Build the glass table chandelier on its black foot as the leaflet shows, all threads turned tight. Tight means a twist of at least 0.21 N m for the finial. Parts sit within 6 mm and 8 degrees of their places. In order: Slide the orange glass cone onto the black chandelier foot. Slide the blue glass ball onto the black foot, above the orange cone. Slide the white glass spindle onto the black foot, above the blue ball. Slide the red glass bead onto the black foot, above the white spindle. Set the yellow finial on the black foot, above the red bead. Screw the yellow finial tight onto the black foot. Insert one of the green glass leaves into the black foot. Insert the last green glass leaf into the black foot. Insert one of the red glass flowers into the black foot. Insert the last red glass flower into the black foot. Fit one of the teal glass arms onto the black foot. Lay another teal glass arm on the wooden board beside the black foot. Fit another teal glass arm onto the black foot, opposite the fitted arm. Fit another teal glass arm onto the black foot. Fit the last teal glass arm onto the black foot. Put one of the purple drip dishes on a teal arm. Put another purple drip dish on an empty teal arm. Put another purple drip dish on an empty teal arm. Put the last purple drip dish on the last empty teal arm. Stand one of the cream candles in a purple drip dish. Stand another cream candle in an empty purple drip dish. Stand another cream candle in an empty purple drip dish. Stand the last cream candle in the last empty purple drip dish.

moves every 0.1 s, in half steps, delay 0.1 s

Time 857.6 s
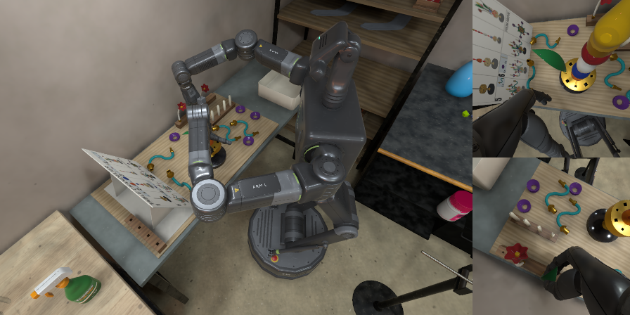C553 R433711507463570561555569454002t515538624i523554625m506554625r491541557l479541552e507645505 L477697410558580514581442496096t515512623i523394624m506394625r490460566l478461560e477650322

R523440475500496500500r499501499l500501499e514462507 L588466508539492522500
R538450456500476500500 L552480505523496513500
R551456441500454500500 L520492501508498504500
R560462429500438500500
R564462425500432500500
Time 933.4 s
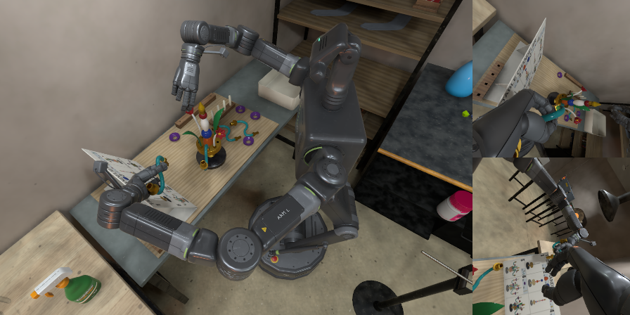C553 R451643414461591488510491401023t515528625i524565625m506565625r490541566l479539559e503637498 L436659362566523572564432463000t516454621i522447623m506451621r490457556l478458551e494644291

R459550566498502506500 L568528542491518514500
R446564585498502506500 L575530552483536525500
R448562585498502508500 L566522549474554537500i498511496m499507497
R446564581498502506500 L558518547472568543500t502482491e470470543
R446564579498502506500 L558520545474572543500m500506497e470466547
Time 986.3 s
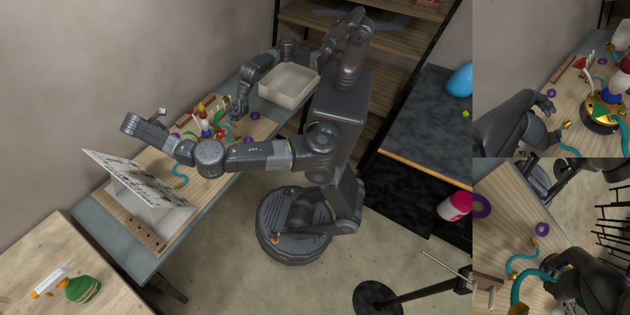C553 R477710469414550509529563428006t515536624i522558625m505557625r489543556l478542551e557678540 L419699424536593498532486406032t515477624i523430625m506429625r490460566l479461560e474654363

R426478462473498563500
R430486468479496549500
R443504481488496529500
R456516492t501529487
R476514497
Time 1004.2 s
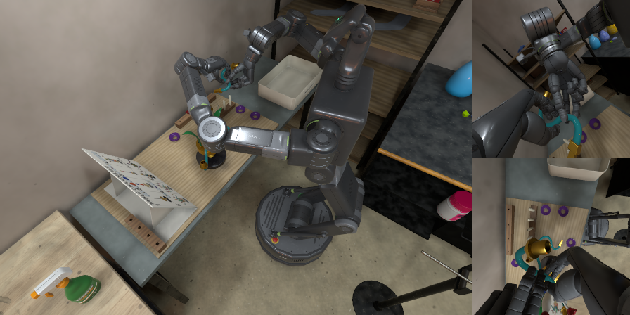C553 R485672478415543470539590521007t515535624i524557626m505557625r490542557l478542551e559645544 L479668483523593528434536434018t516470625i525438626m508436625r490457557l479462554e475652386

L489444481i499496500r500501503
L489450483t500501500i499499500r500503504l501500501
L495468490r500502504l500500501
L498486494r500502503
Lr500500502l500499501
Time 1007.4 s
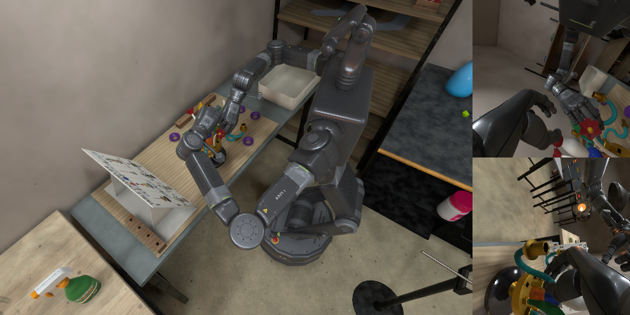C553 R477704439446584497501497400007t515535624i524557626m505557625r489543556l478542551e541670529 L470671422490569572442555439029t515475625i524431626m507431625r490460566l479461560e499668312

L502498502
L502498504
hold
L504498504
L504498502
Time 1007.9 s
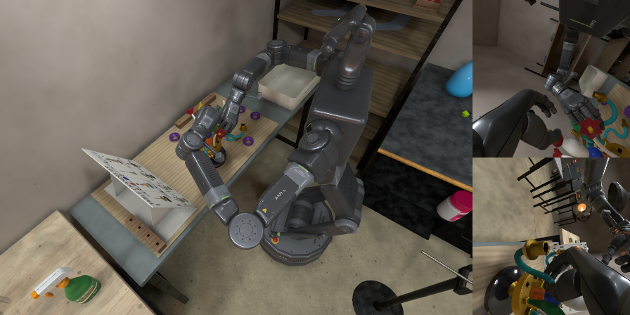C553 R477704439446584497501497400007t515535624i524557626m505557625r489543556l478542551e541670529 L470671423490569572442555439029t515475625i524431626m507431625r490460566l479461560e498668313

hold
Ri496481492l501498502
hold
Ri495482492
Ri494487494l502498502
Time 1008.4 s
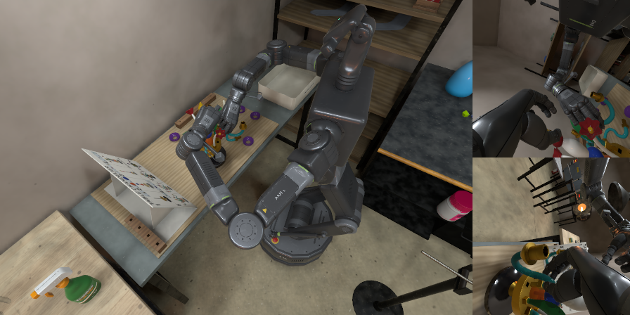C553 R477704439446584497501497400007t514534624i527554625m506558625r489543556l478540553e541670529 L470671423490569572442555439029t515475625i524431626m507431625r490460566l479461560e498668313

Rt505530487
hold
hold
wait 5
R504498504
hold
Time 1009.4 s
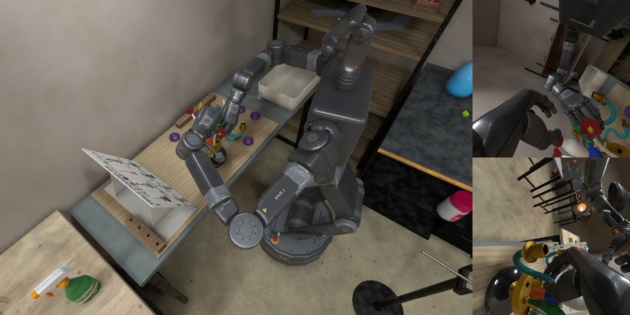C553 R477704439446584497501497400007t514535624i524556626m505557625r489543556l479538554e541670529 L470671423490569572442555439029t515475625i524431626m507431625r490460566l479461560e498668313

hold
hold
R504502502498508496500
R504506502498516494500
R504506500498514496500
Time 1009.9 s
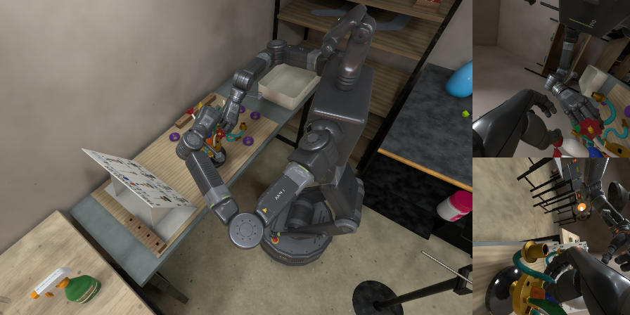C553 R477705439448586499495496400007t514535624i524556626m505557625r489543556l479538554e541671529 L470671423490569572442555439029t515475625i524431626m507431625r490460566l479461560e498668313

hold
hold
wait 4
R502498502498500500500
R502502500498500502500
hold
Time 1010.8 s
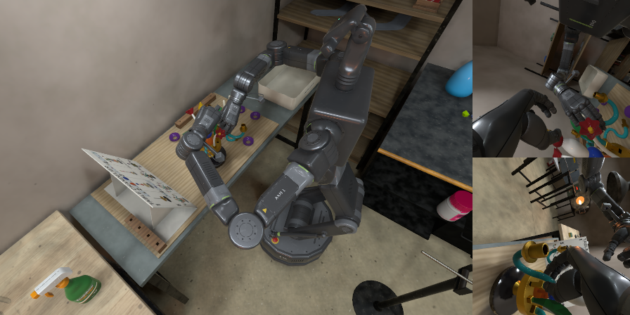C553 R477706439449586500493495400007t514535624i524556626m505557625r489543556l479538554e542672529 L470671423490569572442555439029t515475625i524431626m507431625r490460566l479461560e498668313

R504502500
R504502502
R504504502
R502504502
R502506500
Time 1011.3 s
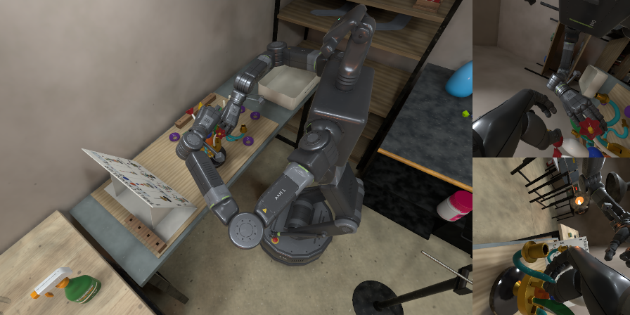C553 R477707439448585500493495400007t514535624i524556626m505557625r489543556l479538554e542673529 L470671423490569572442555439029t515475625i524431626m507431625r490460566l479461560e498668313

R504506500
R504506500
R504506502
R502506502
hold
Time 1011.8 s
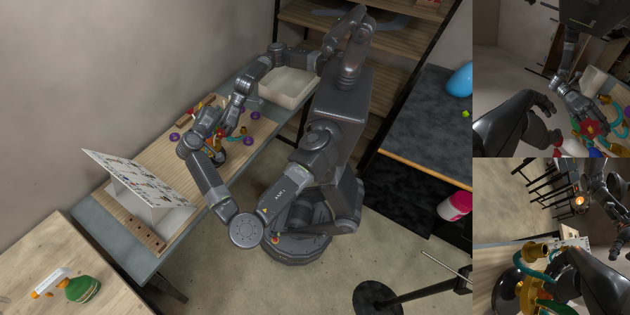C553 R477709439448585500493495400007t514535624i524556626m505557625r489543556l479538554e542674529 L470671423490569572442555439029t515475625i524431626m507431625r490460566l479461560e498668313

R502500500
hold
hold
hold
R504504502
R502510502
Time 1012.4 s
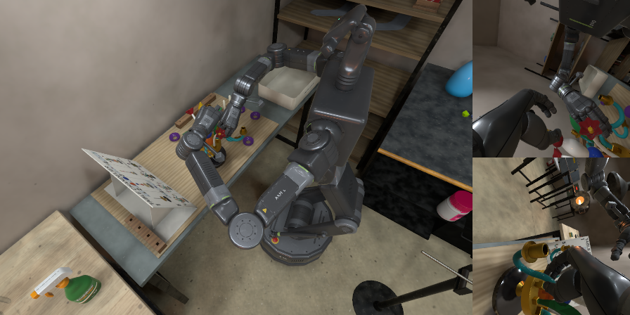C553 R477710439448585500493495400007t514535624i524556626m505557625r489543556l479538554e542674529 L470671423490569572442555439029t515475625i524431626m507431625r490460566l479461560e498668313

R502514502
R502510500
R504506500
hold
hold
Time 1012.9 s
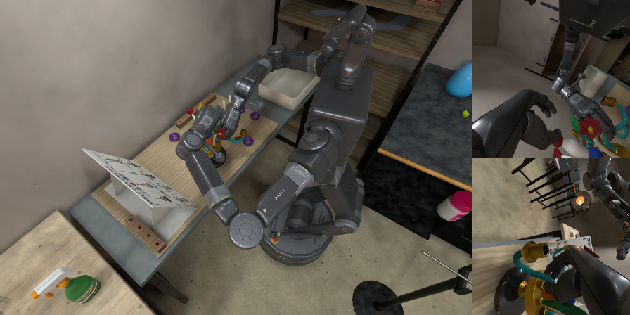C553 R477713439448585500493495400007t514535624i524556626m505557625r489543556l479538554e543676529 L470671423490569572442555439029t515475625i524431626m507431625r490460566l479461560e498668313

hold
Rt502516495i498493497m500493497l500499500
R504496502t499500500i500499500m500499500l500500501
Rt500499500i500501500m500501500l500501500
R508494500t500499500i500501500m500502500l501501500
R520486501t500499500i500502500m500502500
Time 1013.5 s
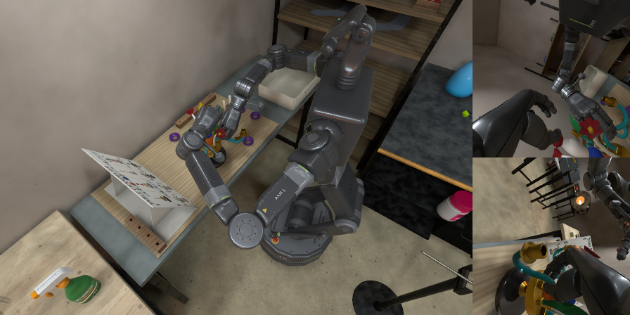C553 R477713439448585500493495400011t514532625i524557626m506559625r489543556l479539554e543676529 L470671423490569572442555439029t515475625i524431626m507431625r490460566l479461560e498668313

R532476502t500498500i500503500m500503500
R540472504t500493500i500510500m500508500r500498504l500500502
R543474512498502498500t501493500i500510500m500508500r500499503l500500503
R542484534498518492500r500498507
R537494560499540486500t501498500r500499504l500501503
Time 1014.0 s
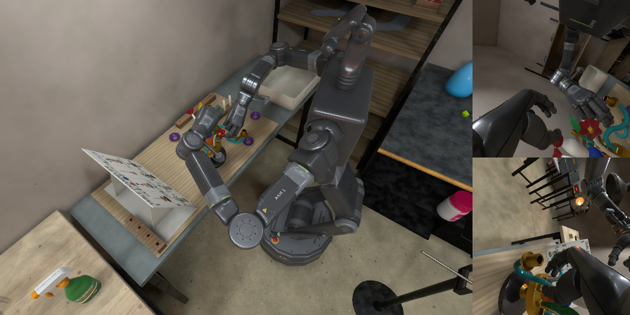C553 R485708441449586500491495401026t514526625i524567626m506567625r490542559l479539556e547674534 L470671423490569572442555439029t515475625i524431626m507431625r490460566l479461560e498668313

R532502582497558478500m501501500
R527510592493570474500r500500502l501500502e548500537
R519528593489576473500l501500501e547508528
R508544585487576477500r500500502
R492562572483576479500r500500502
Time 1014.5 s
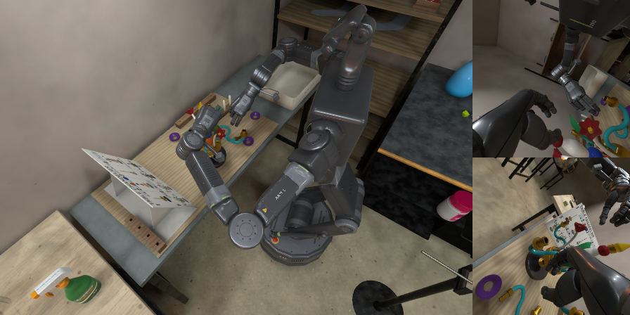C553 R493712463473595517438496421029t515525625i524569626m507569625r490541564l479539559e559676542 L470671423490569572442555439029t515475625i524431626m507431625r490460566l479461560e498669313

R477578559481576481500
R462586546477576483500
R452584536477574487500r500499501
R449574525476568491500
R453560516480558495500
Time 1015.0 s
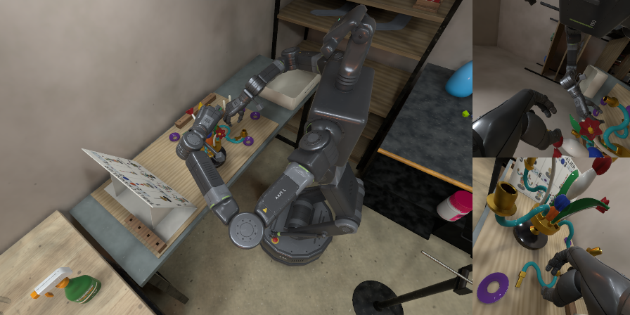C553 R485733476498600508403500478029t515525625i524569626m507569625r490540566l479539559e561690537 L470671423490569572442555439029t515475625i524431626m507431625r490460566l479461560e498669313

R470534508488536499500
R490510501
R500498500
R502498500500500500500
hold
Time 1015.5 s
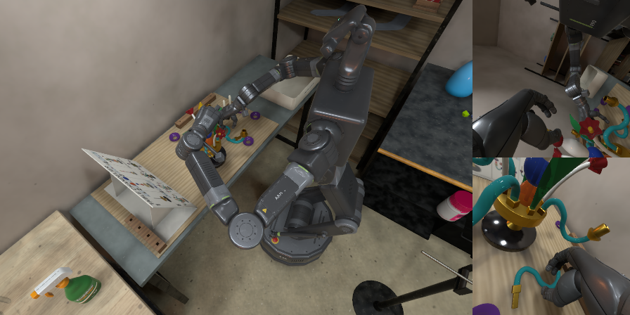C553 R479739477501600500400501499029t515525625i524569626m507569625r490540566l479539559e560694533 L470671423490569572442555439029t515475625i524431626m507431625r490460566l479461560e498669313

hold
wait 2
R501526512500498502500e512502505
R501550522500498504500e524510507
R503552524500498504500
R503534516
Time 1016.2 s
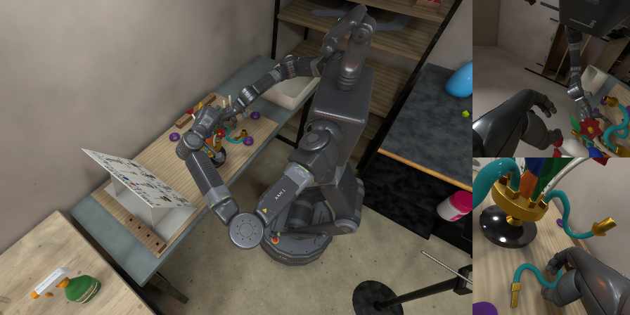C553 R479747480499600500400499498029t515525625i524569626m507569625r490540566l479539559e563696534 L470671423490569572442555439029t515475625i524431626m507431625r490460566l479461560e498669313

R503516510
hold
hold
hold
Rt500506500i500492500m500495500
hold
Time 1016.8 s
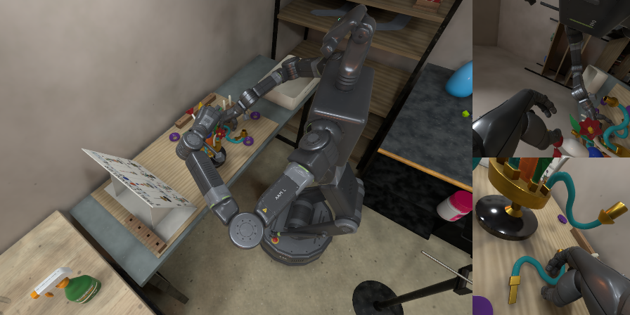C553 R479749481498600500400498498027t515526625i524567626m507568625r490540566l479539559e564697534 L470671423490569572442555439029t515475625i524431626m507431625r490460566l479461560e498669313

Rt500506500i499492499m500495500
Rt500505500i499492499m500495500
Rt500505500i500493500m500495500
Rt500505500i500499500m500494500
R502498500t500501499m500494499
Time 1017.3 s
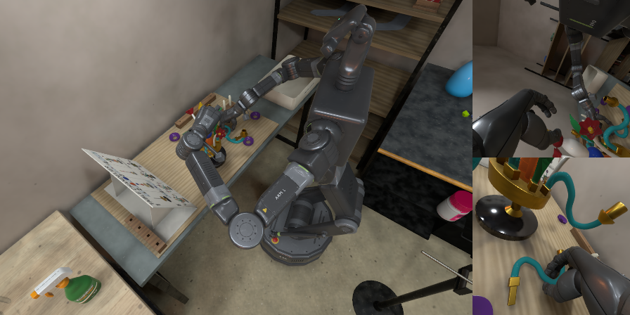C553 R479749481498600500400498498012t515532625i524558626m507560626r490540566l479539559e564697534 L470671423490569572442555439029t515475625i524431626m507431625r490460566l479461560e498669313

Rt500507498i499494498m499497499
Rt502518494i498488496m499494496r500501498l500500498
Rt503525491i498486496m499491495r500500497
Rr500500497l501500497
Rr500500497
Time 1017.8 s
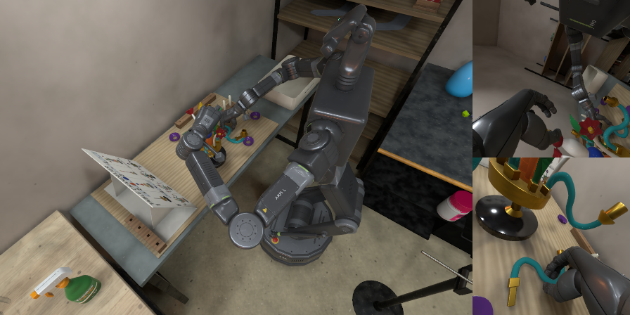C553 R479749481498600500400498498009t515533625i525556626m506558625r490540563l479539557e564697534 L470671423490569572442555439029t515475625i524431626m507431625r490460566l479461560e498669313

Rt503524491i497487495r500500497l501501498
Rt503525491m499491496r500500497l500500498
Rt503525490i496487494r500500497l500500498
Rt504526489i496486494m499490495l500500498
Rr500501497l500501498
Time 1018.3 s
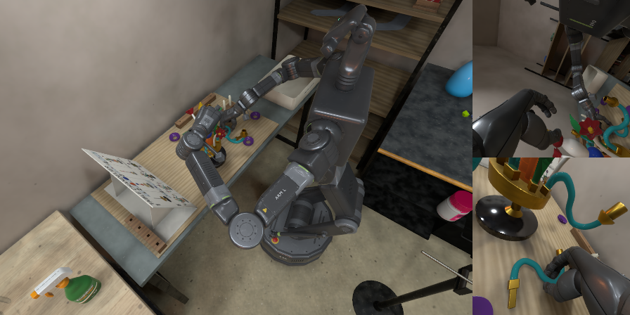C553 R479749481498600500400498498008t514534624i524556626m506558625r490540559l479540553e564697534 L470671423490569572442555439029t515475625i524431626m507431625r490460566l479461560e498669313

R502486500l500501498 L507484520504502492500t500499500i500501500
R502466502t504527489 L513456553509508476500
R508438504498498498500i497485494m499489495r500501499l500501499 L518436577512512465500
R520416509494496496500t505528489l500501499 L520430587514514461500e443538591
R527400511490492493500t505530487i496483493m499488494r500501499 L522432587514512461500e451552602
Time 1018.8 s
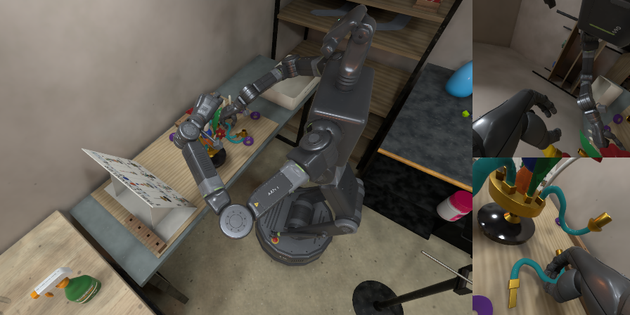C553 R482736482501600498400500496008t514534624i525556626m506558625r490541557l478541551e564692537 L474659438514562577453573450028t515475625i524432626m507431625r490460566l479461560e489673326

R533394514486486491500t505531487r500501499 L522430587512512459500e459552606
R535390514482480491500 L522430585512512459500e464538610
R533390514478476495500t505530487i496482492r499501499 L522430585510512458500e471526607
R527390513474474501500 L522432585510512458500e478522609
R521390513472472507500 L522432585508512458500e484516609
